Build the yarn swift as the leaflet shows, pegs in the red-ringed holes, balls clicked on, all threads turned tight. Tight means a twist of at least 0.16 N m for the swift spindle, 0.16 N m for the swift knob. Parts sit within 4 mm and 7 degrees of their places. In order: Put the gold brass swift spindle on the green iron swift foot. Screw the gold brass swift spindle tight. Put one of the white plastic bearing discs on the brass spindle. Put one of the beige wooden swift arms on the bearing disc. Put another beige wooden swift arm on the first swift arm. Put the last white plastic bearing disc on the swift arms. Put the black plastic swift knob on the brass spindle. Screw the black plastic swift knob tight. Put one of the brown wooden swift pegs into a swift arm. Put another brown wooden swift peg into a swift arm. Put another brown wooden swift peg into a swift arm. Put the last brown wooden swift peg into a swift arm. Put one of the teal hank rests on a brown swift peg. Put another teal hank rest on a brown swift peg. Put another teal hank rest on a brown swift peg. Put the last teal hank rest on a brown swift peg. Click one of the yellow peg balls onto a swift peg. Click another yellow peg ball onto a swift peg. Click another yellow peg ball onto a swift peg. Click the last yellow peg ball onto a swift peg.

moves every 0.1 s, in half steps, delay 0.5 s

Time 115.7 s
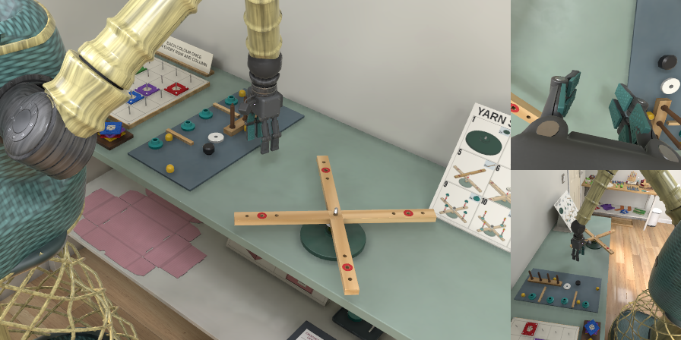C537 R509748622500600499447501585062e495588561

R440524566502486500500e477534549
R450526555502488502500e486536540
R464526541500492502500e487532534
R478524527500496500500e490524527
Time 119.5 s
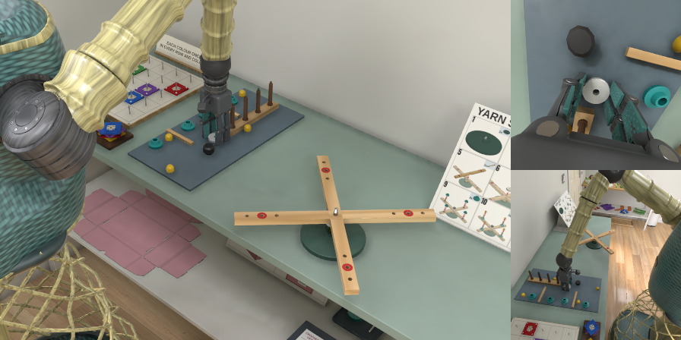C537 R478769658500600500427500569042e480610595

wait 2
R507486491
R515472480
R532460462
R544456444e533458442
R559460430e542460431
R564468420e544466430
R566474419e544468430
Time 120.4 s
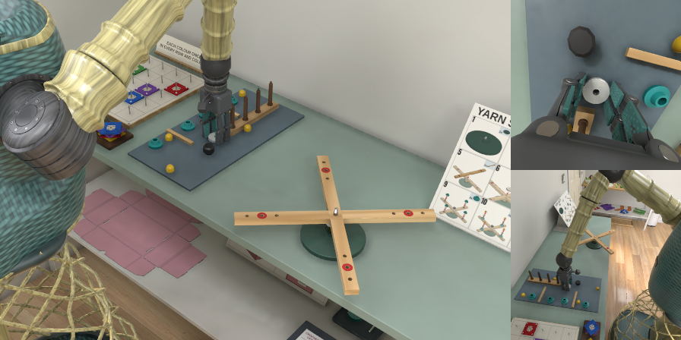C537 R478768658500600500427500569042e481609594

R567478417e542474429
R569478417e541476427
R568478419e541478425
R569478417e539480423
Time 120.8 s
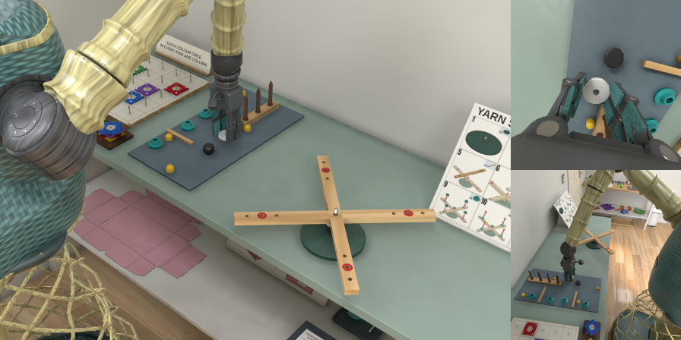C537 R488760646500600500427500569042e487600583

R567480417e536482418
R567480417e534486416
R569478417e533486414
R569478417e531488411
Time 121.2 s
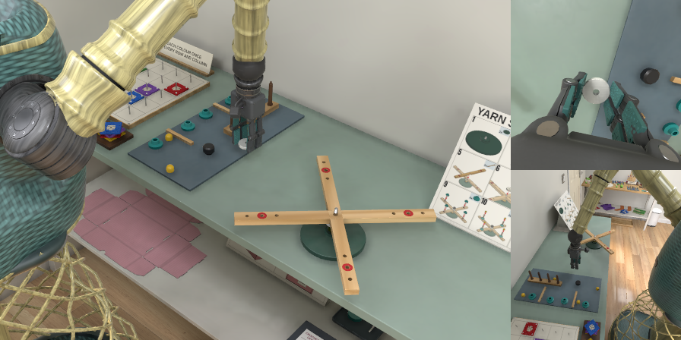C537 R504754625500600500427500569042e498592562

R567480417e527492411
R568478419e523492408
R568478419e521496408
R569478417e517498408
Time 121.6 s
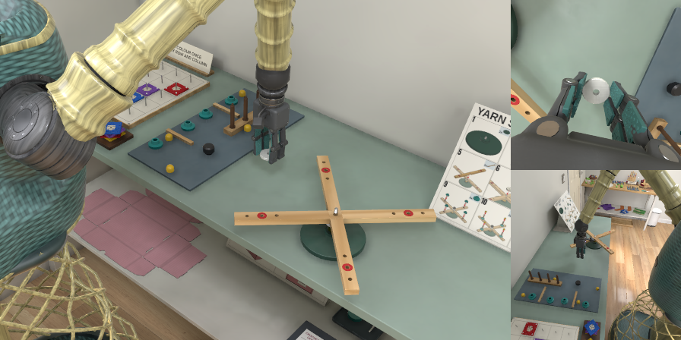C537 R519749607500600501427500569042e506589543

R567480417e515500409
R566484419e513504413
R561488426e511508423
R551498439e511512439
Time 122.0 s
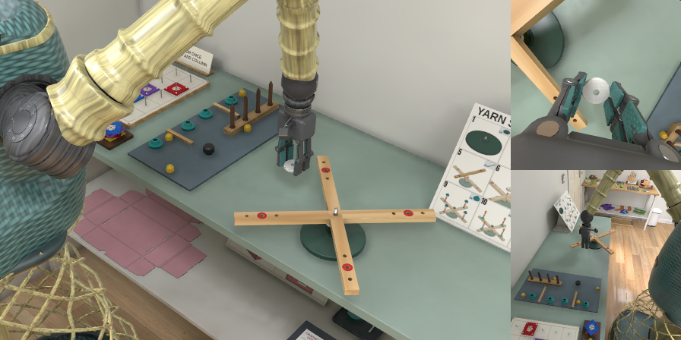C537 R534745588500600500427500569042e512588522

R542504449e510512457
R527510467
R515510482
R505506495
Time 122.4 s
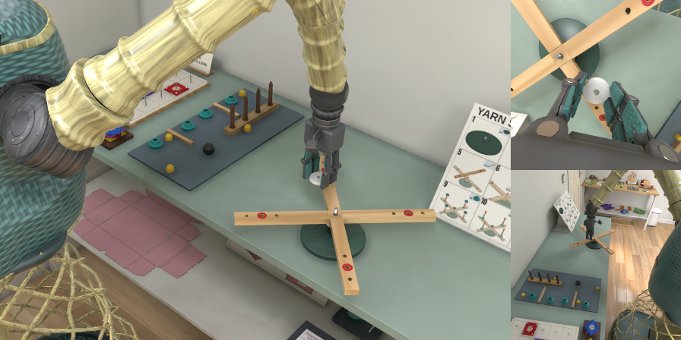C537 R546741572500600500428500569042e514588506

hold
hold
hold
hold
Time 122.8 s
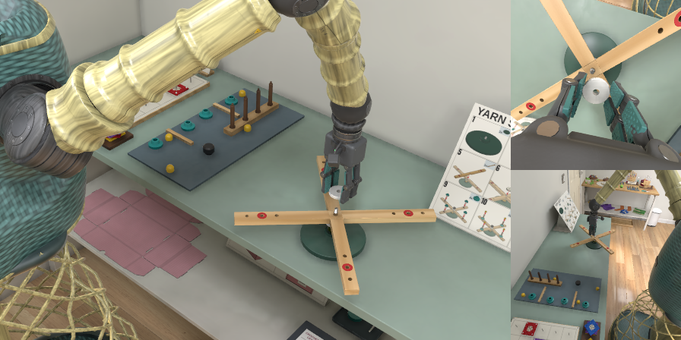C537 R556742560500600500427500569042e517591495

hold
hold
hold
hold
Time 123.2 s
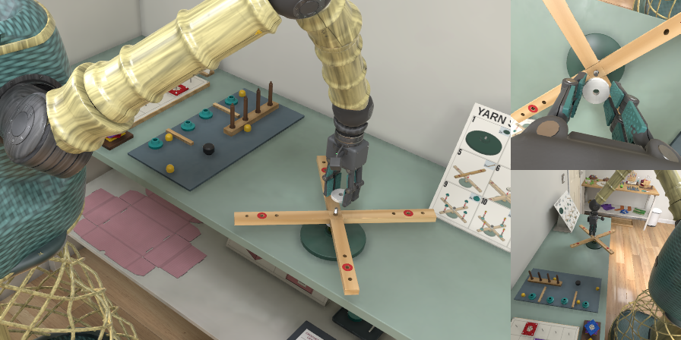C537 R556743560500600500428500569042e517592496

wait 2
R498498500
R495500495
R493500491
R494500489
R494500489
R493502491
R495502491
R495504491
R495506491
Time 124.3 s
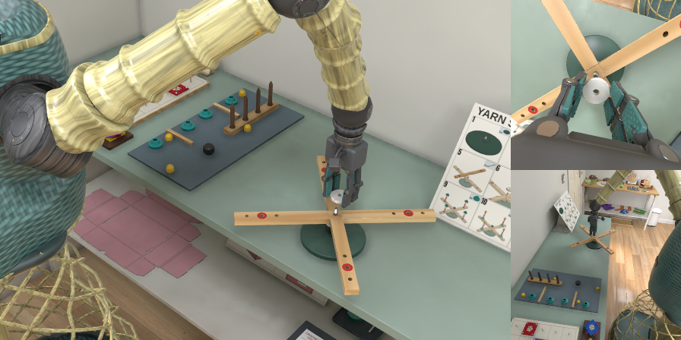C537 R556743558500600500427500569042e516591495

R495506493
R497508495
R498510498
R498510500
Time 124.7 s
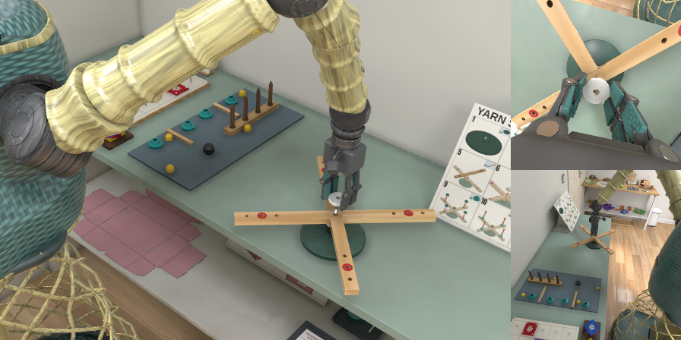C537 R554743556500600500427500569042e516590494

R498510500
R498510500
R500510502
R500510502
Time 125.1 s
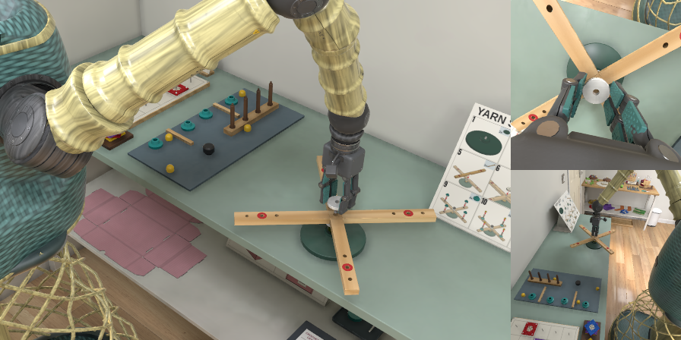C537 R554745555500600500428500569042e517591494

R500510500
R500510500e506508499
R498510500
R498512500
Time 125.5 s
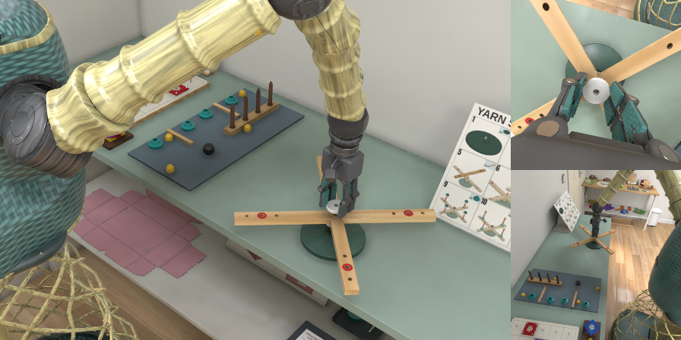C537 R554748554500600500427500569042e518592496

R500510502
R500510502
R500510500
R500500500
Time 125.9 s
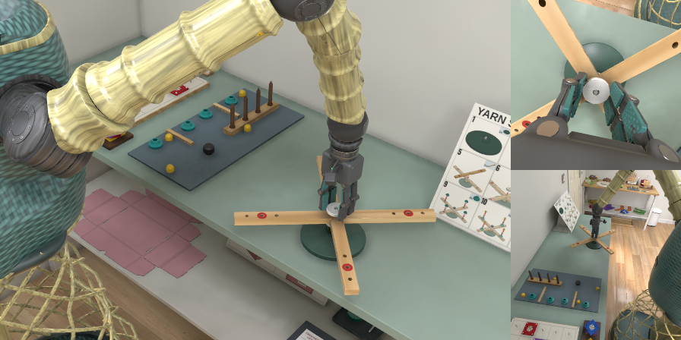C537 R554750555500600500427500569042e518593496

hold
hold
hold
hold
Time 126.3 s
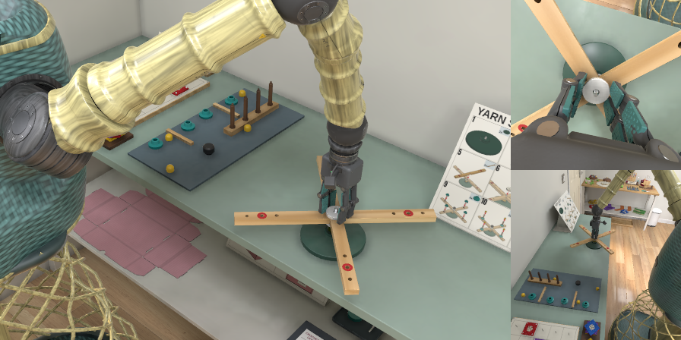C537 R554752555500600500428500569042e519595497

hold
R498500502500500500517
hold
hold
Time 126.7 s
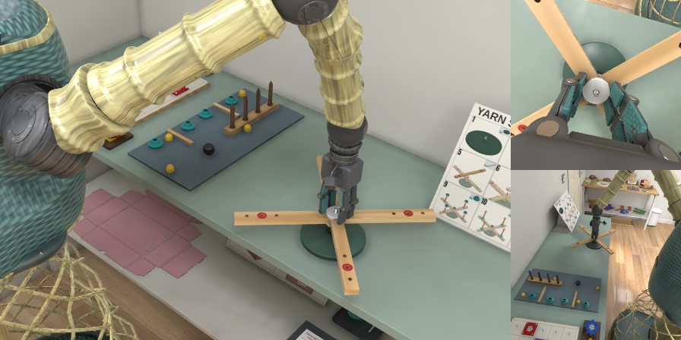C537 R554752555500600500427500569042e519595497

R500498500
hold
hold
R498496502
R495480503500498500500
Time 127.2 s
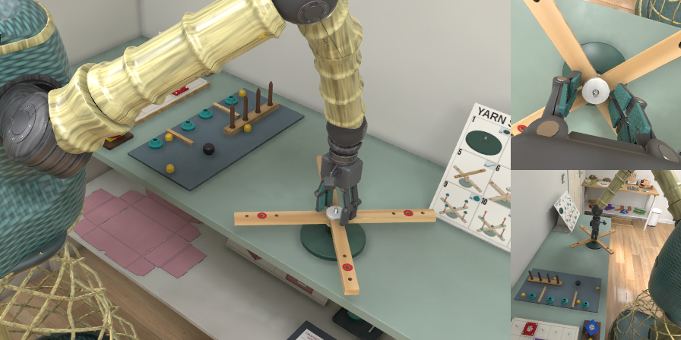C537 R554752555500600500427500569059e519595498

R491462509500494500500
R479446521500488500500
R462442537500482500500
R448452555500478500500e478470515
R436472568500476500500e485480536
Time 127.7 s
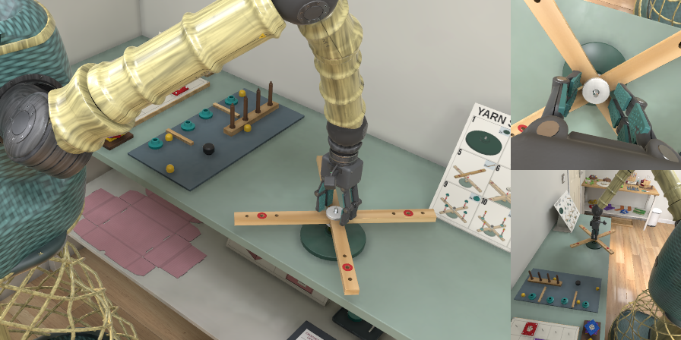C537 R554752555500600500427500569059e519594497

R429494575500474500500e490488557
R426508576500474500500e492496568
R426514576500476500500e493502574
R426516576500476502500e495504578
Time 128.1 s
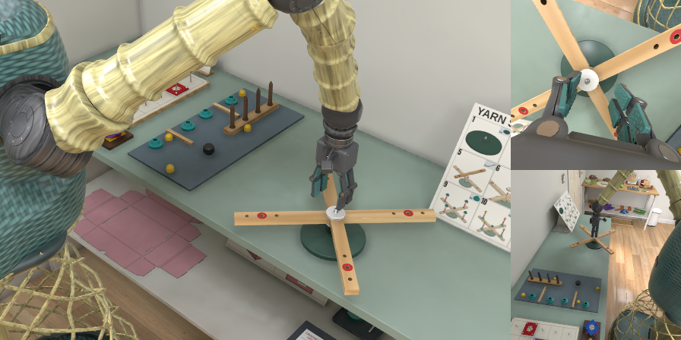C537 R549742559500600500422500562059e515588496

R426518576500474502500e493506580
R426520576502474500500e491508579
R425520574502474500500
R427518574502476502500
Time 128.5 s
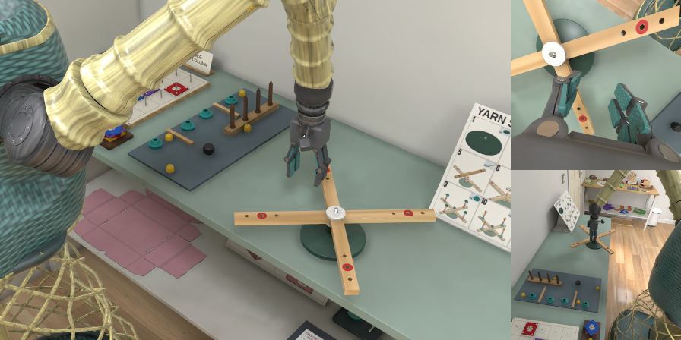C537 R533740577501600500410501544059e511585512

R426518576502476502500
R428520577500474500500e483518576
R428520577500474500500
R429518575502476500500
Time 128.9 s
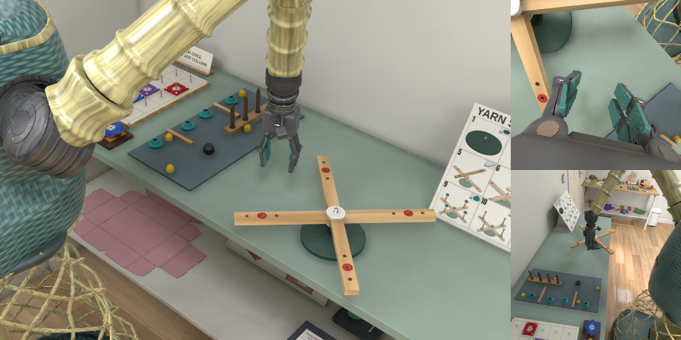C537 R517744594501600500403501526059e509586531

R427518574502476500500
R427520574502474500500e480528570
R431524571500476502500
R438526566500478502500
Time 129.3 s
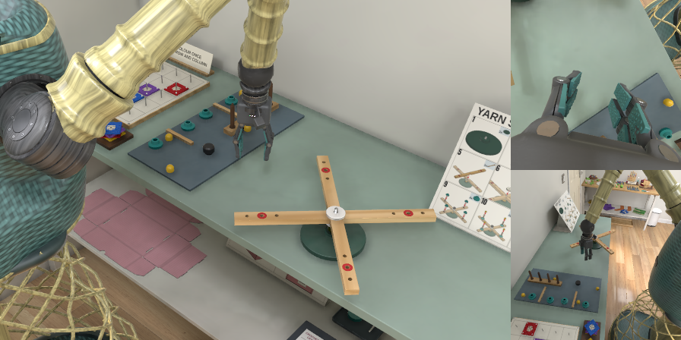C537 R501748611501600499400501507059e504590549

R448528555502480500500
R458528542502486500500
R474524527502492500500
R488518512502496500500
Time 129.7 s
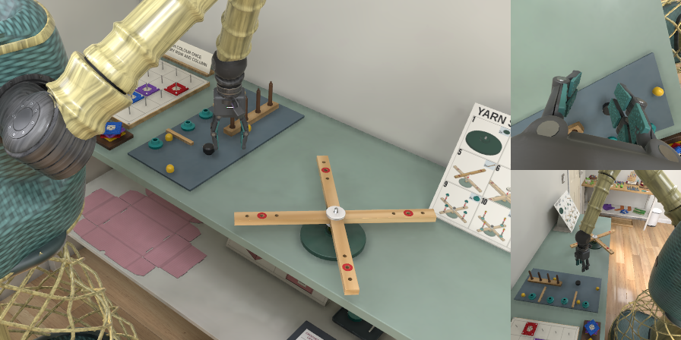C537 R485752628501600500401501488059e499596565

R495510503
hold
hold
R500498500
